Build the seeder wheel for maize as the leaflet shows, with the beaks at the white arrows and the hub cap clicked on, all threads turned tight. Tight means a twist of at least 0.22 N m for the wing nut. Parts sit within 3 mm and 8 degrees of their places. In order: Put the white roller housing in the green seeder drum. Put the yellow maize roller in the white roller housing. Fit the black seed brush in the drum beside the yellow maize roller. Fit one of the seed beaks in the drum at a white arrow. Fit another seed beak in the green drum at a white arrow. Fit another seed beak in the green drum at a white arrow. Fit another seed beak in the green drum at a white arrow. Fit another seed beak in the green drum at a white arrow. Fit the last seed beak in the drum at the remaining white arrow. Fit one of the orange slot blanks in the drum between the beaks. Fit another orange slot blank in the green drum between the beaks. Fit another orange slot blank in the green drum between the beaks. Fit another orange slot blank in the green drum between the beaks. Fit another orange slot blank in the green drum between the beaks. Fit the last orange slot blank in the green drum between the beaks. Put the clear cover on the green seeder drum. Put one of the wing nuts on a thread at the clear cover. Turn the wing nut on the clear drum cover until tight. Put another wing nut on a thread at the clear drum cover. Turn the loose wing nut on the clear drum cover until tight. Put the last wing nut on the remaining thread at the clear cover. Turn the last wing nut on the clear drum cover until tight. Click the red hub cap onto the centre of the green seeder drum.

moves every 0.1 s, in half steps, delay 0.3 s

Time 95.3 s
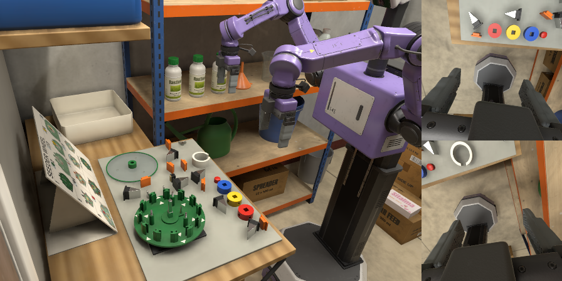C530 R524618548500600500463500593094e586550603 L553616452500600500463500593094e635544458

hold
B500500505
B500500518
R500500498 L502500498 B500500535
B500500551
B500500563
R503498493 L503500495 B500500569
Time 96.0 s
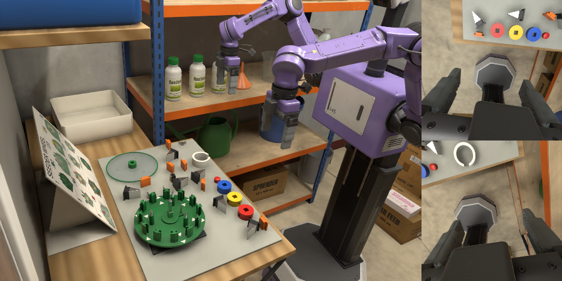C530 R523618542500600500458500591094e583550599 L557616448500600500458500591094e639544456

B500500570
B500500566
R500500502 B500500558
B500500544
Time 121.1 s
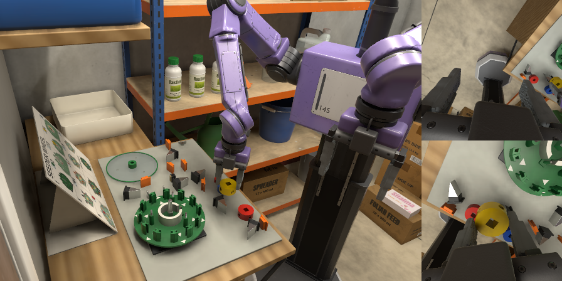C530 R520651436500600501404500529051e512537494 L570589367500600500421500561094e639517413

R357522508
R381526517
R416526518
R446524515
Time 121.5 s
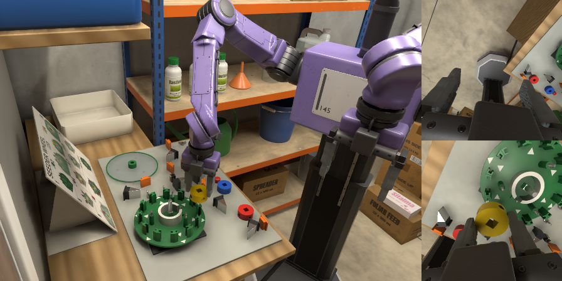C530 R496651429501600501404501530051e505546495 L570589367500600500421500561094e639517413

R470518510
hold
hold
hold
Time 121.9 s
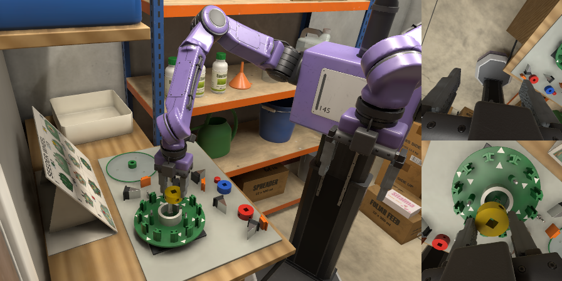C530 R482655431501600501404500529051e503551496 L570589367500600500421500561094e639517413

hold
R502502500
R502504500
R502506500
R500508500
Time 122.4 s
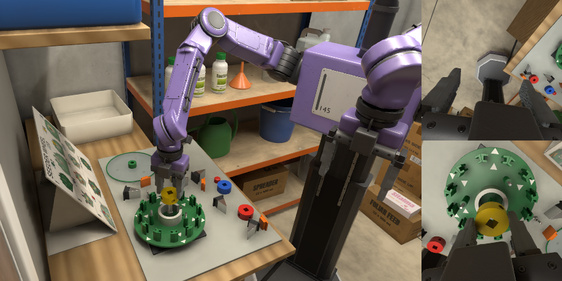C530 R481656432500600501404500530051e503551496 L570589367500600500421500561094e639517413

R500510500
R500512500
R500514500
R500516500
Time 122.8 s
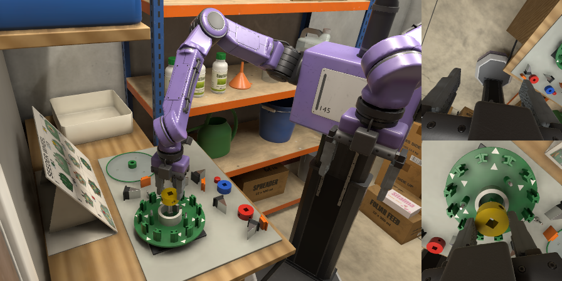C530 R481657432500600501404500530051e502552495 L570589367500600500421500561094e639517413

R500522500
R500532500e493520495
R500542500
R500546500498500500500
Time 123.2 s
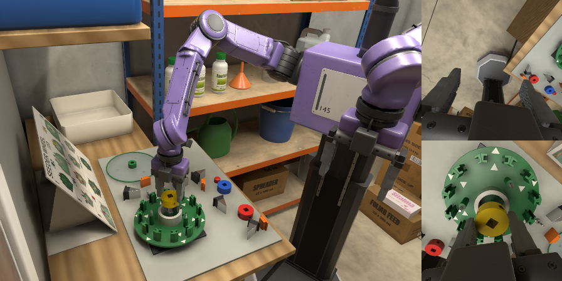C530 R481659431500600501404500530051e502553494 L570589367500600500421500561094e638517413

R500548500
R502544500
R502534500
R502524500
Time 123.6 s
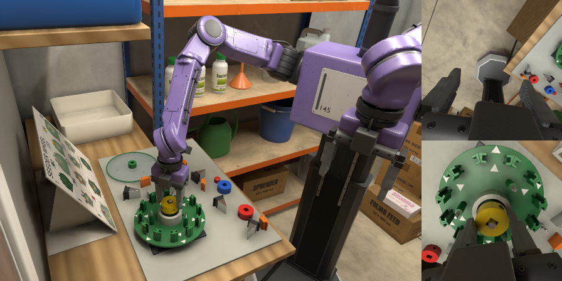C530 R481667432500600500404500529051e501557493 L570589367500600500421500561094e638517413

hold
R500506500
R500502500
hold
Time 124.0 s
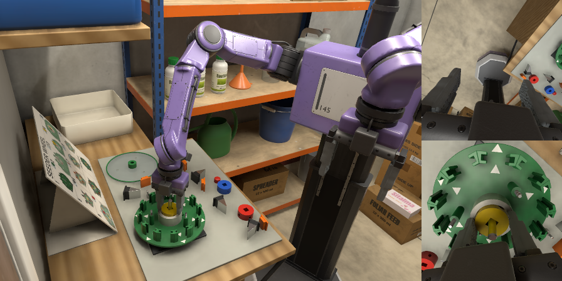C530 R481671432500600500404500529051e501560491 L570589367500600500421500561094e638517413

hold
R500500500500500500510
R500500500500500500508
hold
hold
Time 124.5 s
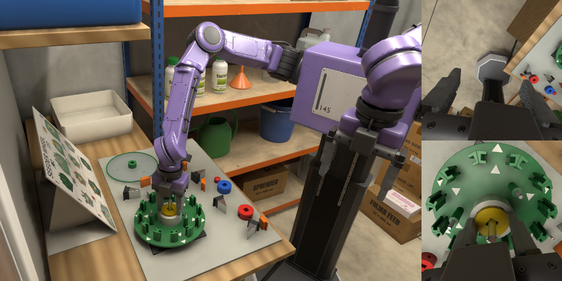C530 R481672432500600500404500529061e501560491 L570589367500600500421500561094e638517413

R502496500
R502478500
R500454502
R499422506500506500500
R499398516500512500500e510442547
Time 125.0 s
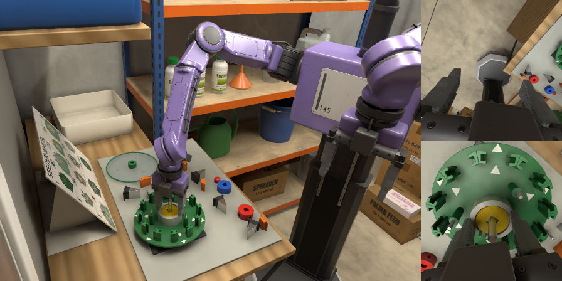C530 R481671431500600500404500529059e501560491 L570589367500600500421500561094e638517413

R502392540500524500500e512434567
R502404569502534500466e514434585
R501438602502544500500
R500476629502548500500
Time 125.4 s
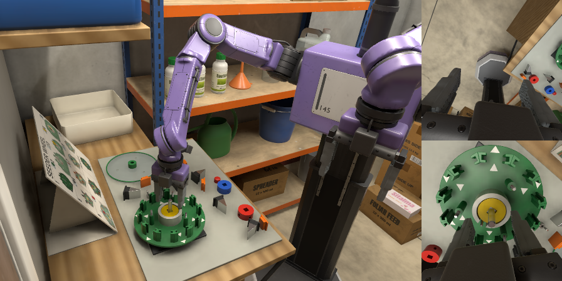C530 R481659433500600500406500533059e502551497 L570589367500600500421500561094e638517413

R502518645502550498500
R503548649502550498500e507492593
R502570645502550498500e504504577
R502584638502550500500e500512559
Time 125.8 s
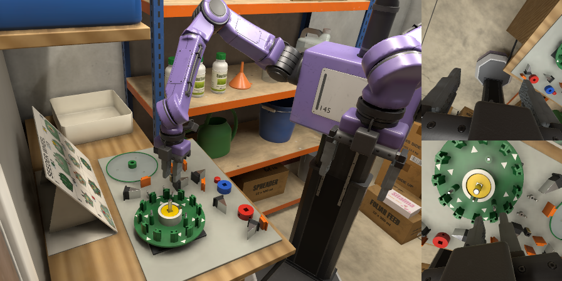C530 R481650448499600500415499553025e504543513 L570589367500600500421500561094e638517413

R502590628502552500500
R504590616500550500500
R502582596500544500500
R501572575500536500500
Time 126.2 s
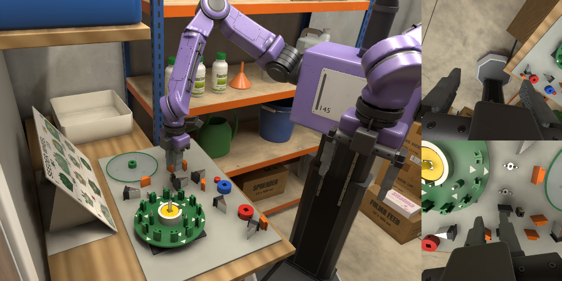C530 R481660471500600500433500574025e505544524 L570589367500600500421500561094e638517413

R500554551502524500500e487522499
R502538530500514500500e490520500
R501522514
hold
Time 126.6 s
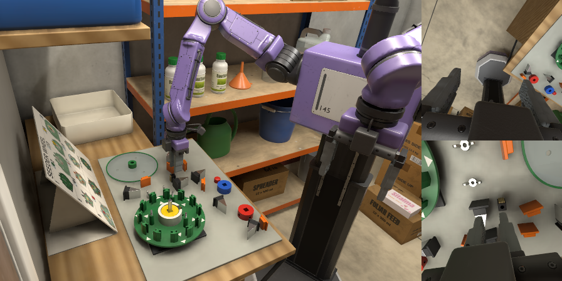C530 R481673486500600500453500588025e503548525 L570589367500600500421500561094e639517413

R500504502500502502500
hold
hold
hold
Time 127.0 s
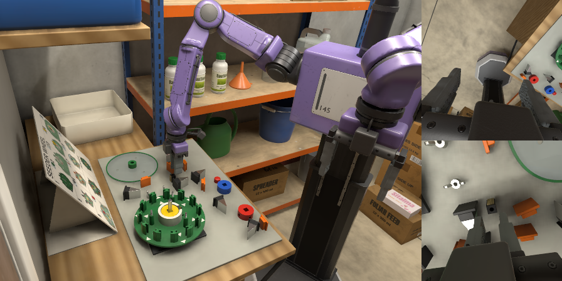C530 R481677489500600500456500590025e502550525 L570589367500600500421500561094e638517413

hold
R500504502500498500500
R500510502500496500500
R501520504500494498500
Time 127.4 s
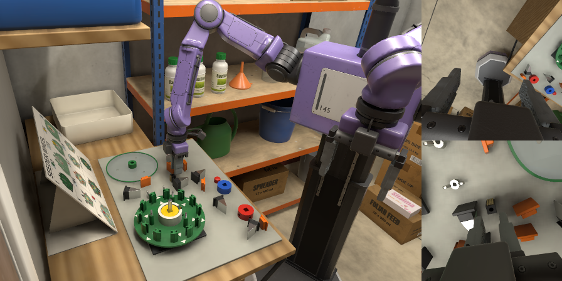C530 R481677489500600500457500590025e502549524 L570589367500600500421500561094e638517413

R500530502500494498500
R500536502
R502538502500498500500
R502532502
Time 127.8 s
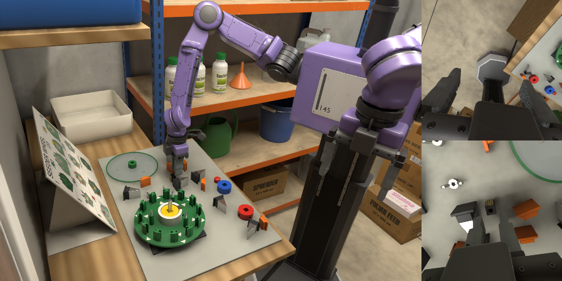C530 R481680489500600500455500589025e501551524 L570589367500600500421500561094e638517413

R500524502e492518491
R500514500e496512499
R500506500500500500475e498508500
R500502500e500502500
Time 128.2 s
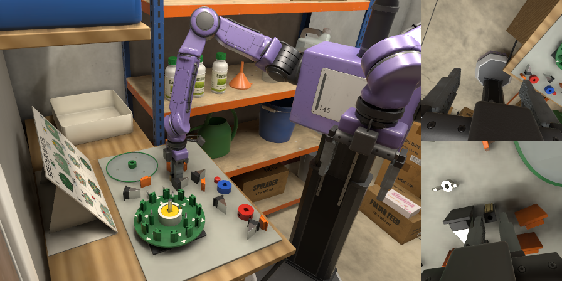C530 R482685489500600500454500589025e499555522 L570589367500600500421500561094e638517413

hold
hold
R500498500
R500490500
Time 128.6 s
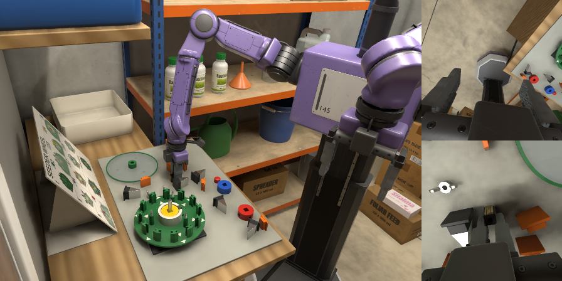C530 R482686489500600500454500589015e499556522 L570589367500600500421500561094e638517413

R502478500
R503448493e516464519
R505418483e527444521
R509390455e535430513
R517380427e538428496
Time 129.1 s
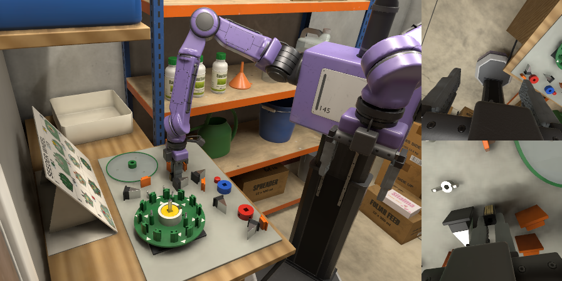C530 R482683489500600500454500589015e500554523 L570589367500600500421500561094e639517413

R525388395e530438469
R528406370e521454443
R532432350e509474416
R534460340e503492397
